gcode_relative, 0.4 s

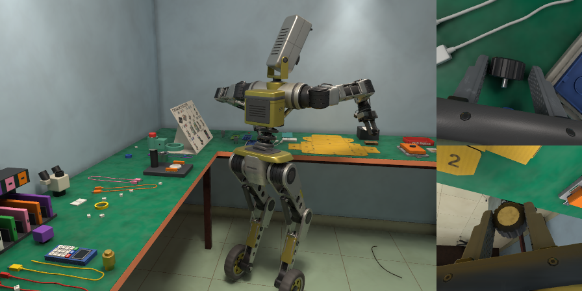R 554 -330 124, -17 -47 -87, 94 -34 0, 36. L 358 269 20, -26 -43 -86, -86 51 1, 50. Base. Camera -1373 -864 540, 72 64 -26, 66 -75 -1

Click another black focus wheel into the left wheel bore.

T1 G91 G1 X0.0 Y0.0 Z0.0 A0.0 B0.0 C0.0 S1.3
T2 G91 G1 X-3.0 Y-4.4 Z-1.3 A27.0 B-14.9 C-3.8 S49.6
